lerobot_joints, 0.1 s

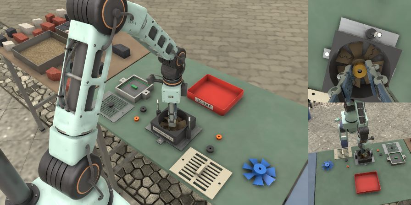R joints -11 26 -5 114 4 40 62, 464 53 63, 0 0 -100, 85 53 0, 27. Torso joints 327. Base. Camera -88 -404 812, 52 52 -68, 67 -74 -6
{"j1.pos": -11.2, "j2.pos": 26.1, "j3.pos": -5.2, "j4.pos": 114.4, "j5.pos": 3.6, "j6.pos": 39.8, "j7.pos": 62.0, "grip.pos": 19, "t1.pos": 326.7, "forward.pos": 0.0, "left.pos": 0.0, "turn_left.pos": 0.0}

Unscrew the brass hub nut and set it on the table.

{"j1.pos": -5.3, "j2.pos": 26.1, "j3.pos": 1.7, "j4.pos": 114.1, "j5.pos": -1.1, "j6.pos": 40.1, "j7.pos": 36.4, "grip.pos": 12, "t1.pos": 326.7, "forward.pos": 0.0, "left.pos": -0.1, "turn_left.pos": 0.0}
